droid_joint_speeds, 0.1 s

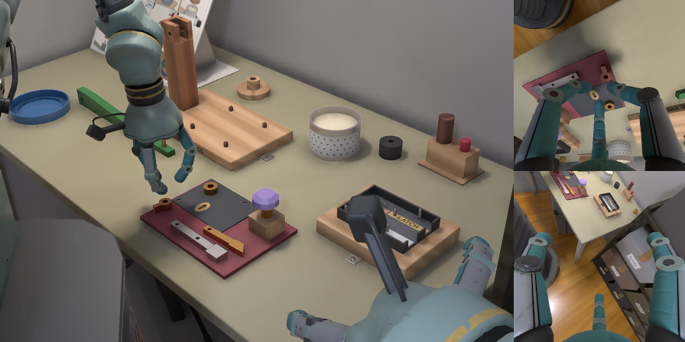R joints 60 46 -31 126 -113 98 -118, 429 -105 1062, 20 74 -65, 95 -30 -6, 142, tips 0 -82 147, 71 41 147, -71 41 147. L joints -18 124 -46 122 -89 16 147, 236 526 811, 8 -3 -100, -68 73 -8, 29, tips 0 22 146, 20 -11 146, -20 -11 146. Torso joints 316. Base. Camera 285 -449 1448, 9 83 -55, 99 -13 -4

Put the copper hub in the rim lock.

[-0.02, 0.00, 0.00, 0.01, -0.01, -0.01, 0.00, 0.00, 0.000, 0.000, 0.000, 0.000, 0.000, 0.000, 0.000, 0.000, 0.000, 0.02, -0.16, 0.02, -0.03, -0.54, 0.18, 0.30, 0.79, 0.000, 0.000, 0.000, 0.000, 0.000, 0.000, 0.000, 0.000, 0.000, 0.007, 0.000, 0.000, 0.00]
